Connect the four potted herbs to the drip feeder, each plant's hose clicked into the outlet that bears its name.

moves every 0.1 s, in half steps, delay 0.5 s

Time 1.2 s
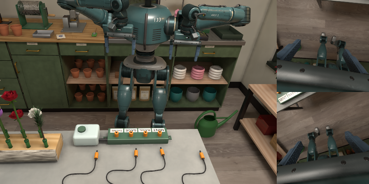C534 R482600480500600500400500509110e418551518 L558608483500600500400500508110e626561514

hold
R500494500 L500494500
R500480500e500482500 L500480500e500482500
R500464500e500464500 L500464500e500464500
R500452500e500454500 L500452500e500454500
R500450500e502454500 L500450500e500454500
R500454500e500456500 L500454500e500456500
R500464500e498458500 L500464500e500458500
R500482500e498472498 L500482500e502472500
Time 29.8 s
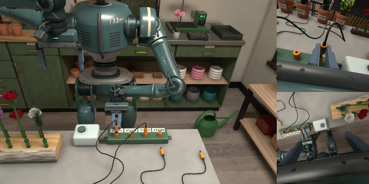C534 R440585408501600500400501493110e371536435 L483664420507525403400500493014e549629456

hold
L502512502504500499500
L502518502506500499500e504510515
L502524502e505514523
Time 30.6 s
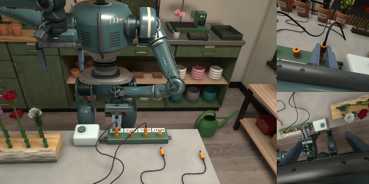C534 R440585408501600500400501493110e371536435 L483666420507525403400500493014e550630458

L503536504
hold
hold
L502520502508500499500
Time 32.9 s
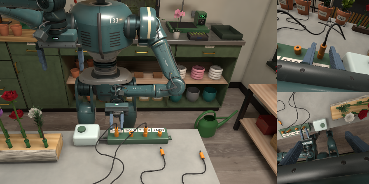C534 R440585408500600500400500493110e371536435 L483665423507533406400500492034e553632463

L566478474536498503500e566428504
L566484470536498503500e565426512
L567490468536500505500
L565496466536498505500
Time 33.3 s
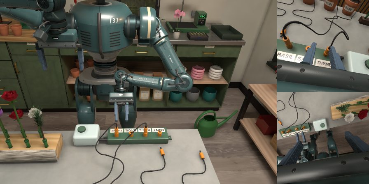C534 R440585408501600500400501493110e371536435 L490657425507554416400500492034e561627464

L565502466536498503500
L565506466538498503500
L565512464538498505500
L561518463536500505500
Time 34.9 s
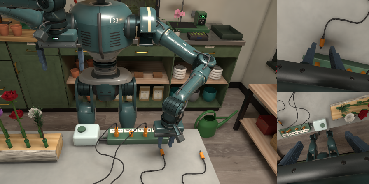C534 R440585408500600500400500493110e371536435 L536671401498600509401499488034e576602459

hold
hold
L499518506500498500500
L497534510
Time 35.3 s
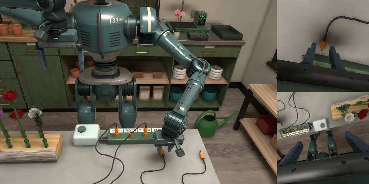C534 R440585408500600500400500493110e371536435 L536678403496597525401500487034e570606454

L497534512500498500500
L497524508
L499514504
hold
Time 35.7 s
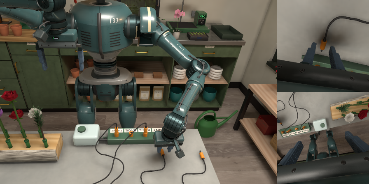C534 R440585408500600500400500493110e371536435 L536678403496597526401500487034e569606454

L500502500
L500502500500500500466
hold
hold
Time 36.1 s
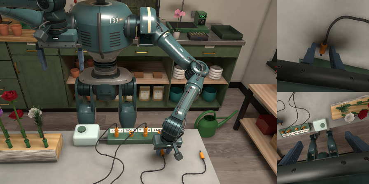C534 R440585408500600500400500493110e371536435 L535685405496597526401500486034e569609455

hold
hold
hold
hold
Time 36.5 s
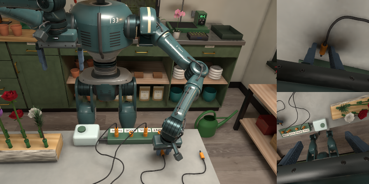C534 R440585408500600500400500493110e371536435 L536685405497597526401501485023e569609455

hold
L498494498492500499500
L499484494480500497500
L503470492470502496500
L503460492464502495500
L503450492462502495500
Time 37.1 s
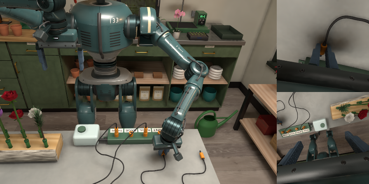C534 R440585408500600500400500493110e371536435 L535685405497597526401500486014e569609455

L501444492462502495500
L501436496460500495500e537468541
L501432504460500495500e537462543
L500432512462502495500
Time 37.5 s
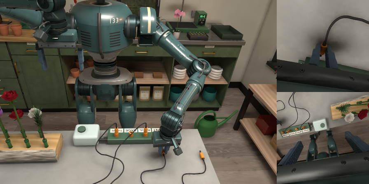C534 R440585408500600500400501493110e371536435 L535682404498599513401500486014e573607459

L498438518462502495500
L495450528462502495500
L495458536460502495500
L495470542460502497500
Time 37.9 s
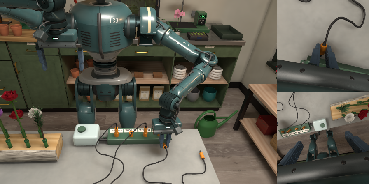C534 R440585408500600500400501493110e371536435 L535670403502599484401500488014e582601468

L494482546460502497500
L494494544460502495500
L495504538460502495500
L496516532460500497500
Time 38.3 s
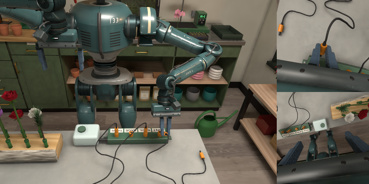C534 R440585408501600500400501493110e371536435 L535656407505590456401500489014e588594479

L497522524460500497500
L498524516460502495500
L499524510460502495500
L499524504462502497500
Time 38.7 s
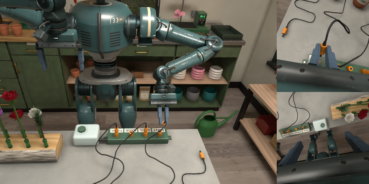C534 R440585408501600500400501493110e371536435 L533652416507573432400500490014e592592491

L500520502466502498500
L500516502476502497500
L498510500484500498500
L498504498492500499500
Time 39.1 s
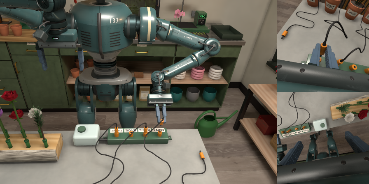C534 R440585408501600500400501493110e371536435 L533657422508547412400500491014e591599496

L500500498
hold
hold
L500506502
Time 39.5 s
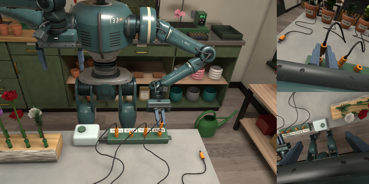C534 R440585408500600500400501493110e371536435 L532661423507528404400500493014e588605496

L500512502
L498516502
L500518502e495508491
L500520502
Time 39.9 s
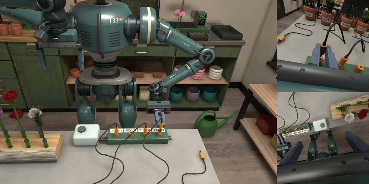C534 R440585408500600500400500493110e371536435 L532661423507525403400500493014e588606496

L502518500502500500500
L502514502504500501500
hold
hold
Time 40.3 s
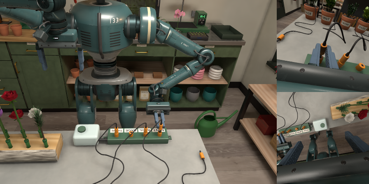C534 R440585408500600500400500493110e371536435 L532664423507525403400500493014e587608496

hold
L502512502504500501500
L501518504506500501500
L501522504
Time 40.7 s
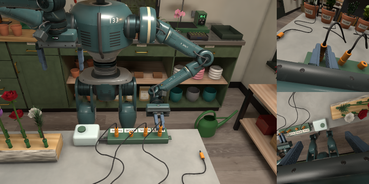C534 R440585408501600500400501493110e371536435 L532666423507525403400500493014e587609495

L503528506508500499500
L503532506510500499500
L503536506512500502500
hold
hold
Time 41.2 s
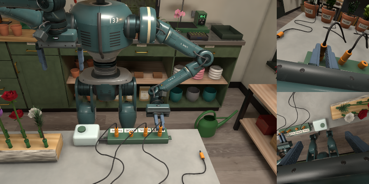C534 R440585408501600500400501493110e371536435 L532667423507525403400500493014e586609495

hold
L501520504508500501500
L502512502504500501500
L500504500500500500500
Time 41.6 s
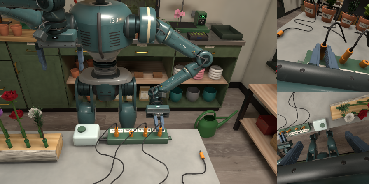C534 R440585408501600500400501493110e371536435 L532668423507525403400500493014e586610495

L500498500
L500496500500500500500
hold
L500496500498500500500
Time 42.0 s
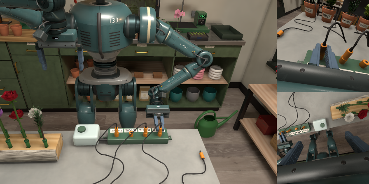C534 R440585408501600500400501493110e371536435 L532668423507525403400500493014e586610495

hold
hold
L500496500498500500520
L500498500
hold
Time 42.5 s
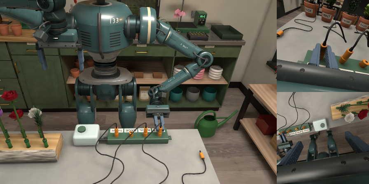C534 R440585408500600500400500493110e371536435 L532668423507525403400500493014e586610495

L499502504502500500500
L500496512508500501500
L506488519516500502500
L519482523526500501500
L534476520534500502500
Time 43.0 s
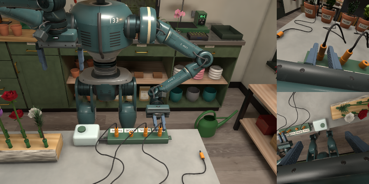C534 R440585408500600500400500493110e371536435 L532667423507524403400500493034e586610495

L547472510536500503500
L556472501536500503500
L562474492536500503500
L563478484536500503500
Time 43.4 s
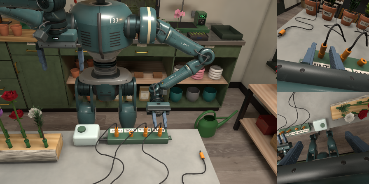C534 R440585408500600500400500493110e371536435 L534665427507535407400500493034e589603497

L560482475536500503500
L556484471534500502500
L552488468534498502500
L549490466534498502500
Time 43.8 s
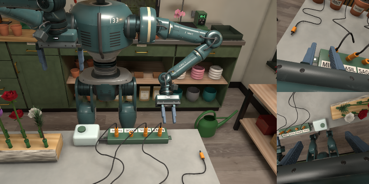C534 R440585408500600500400500493110e371536435 L544660428506557418400500493034e594588501

L545494461534500504500
L546498457536500505500
L544502453536500505500
L542508451536502505500
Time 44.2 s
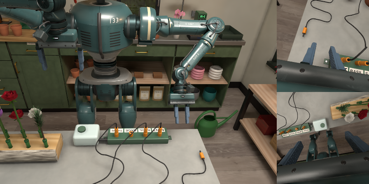C534 R440585408500600500400500493110e371536435 L557656422505575435400501493034e594574507

L539516450538502503500
L537526450538500503500
L530540457536500503500e471548412
L524554467536500503500
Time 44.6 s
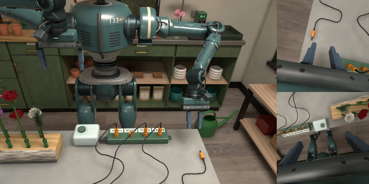C534 R440585408500600500400500493110e371536435 L567654413504590456400500492034e594578503

L517562480536500501500
L511566493536500501500
L508558501534500500500
L503548506530498502500
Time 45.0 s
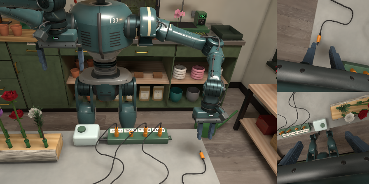C534 R440585408500600500400500493110e371536435 L576660401500599485400499492034e590593482

L501534506524498501500
L501522506516500500500
L499512504508500499500
L500506502504500499500
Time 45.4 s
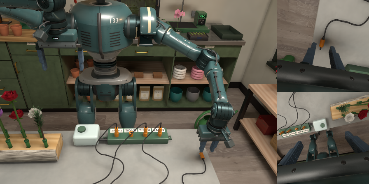C534 R440585408500600500400500493110e371536435 L579673399499599512400499492034e580601465

hold
hold
hold
L499516506500502500500
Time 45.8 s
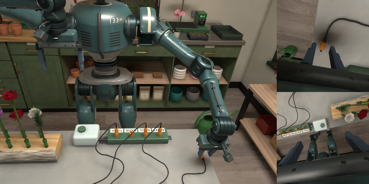C534 R440585408500600500400500493110e371536435 L579678400498597525400500492034e574604458

L497530512500504500500
L497534512500504500500
L499526508
L499514504
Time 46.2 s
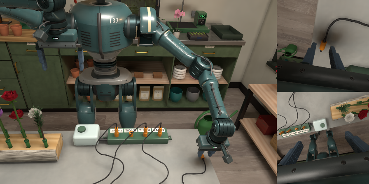C534 R440585408500600500400500493110e371536435 L579679400498596526400500492034e573604457

L500504502
hold
L500504502500500500466
hold
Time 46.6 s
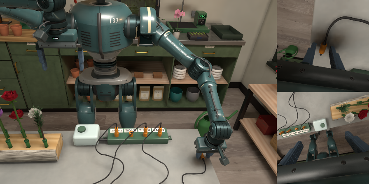C534 R440585408500600500400500493110e371536435 L578684402499596526400500494034e573606458

hold
hold
L498504500
hold
hold
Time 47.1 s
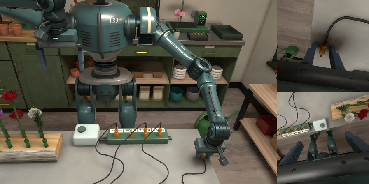C534 R440585408500600500400501493110e371536435 L579685402499597526400501494026e573607458

hold
L499490496492500501500
L497472492482500500500
L499450490470500498500
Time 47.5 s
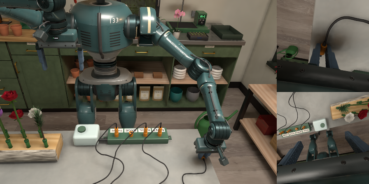C534 R440585408501600500400501493110e371536435 L579685402499597526400501494014e573607458

L495434491464500499500
L489418495462500499500
L478412497460500499500e548450571
L465414504460500499500e541446572
L454422512462500499500
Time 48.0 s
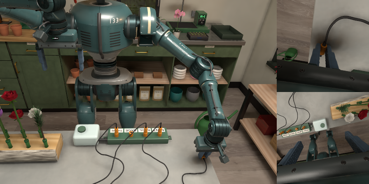C534 R440585407500600500400500493110e371536435 L578682401499598520400501494014e576605462

L441432517462500497500
L431444519462500497500
L421454520460500499500
L415464521460500499500
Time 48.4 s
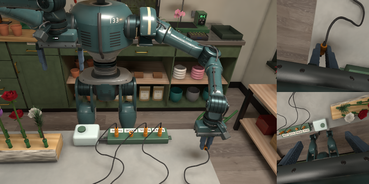C534 R440585408500600500400501493110e371536435 L575664400501599487400501494014e589594481

L413476521462500499500
L411482521462500499500
L411486521462500497500
L409490521460500497500
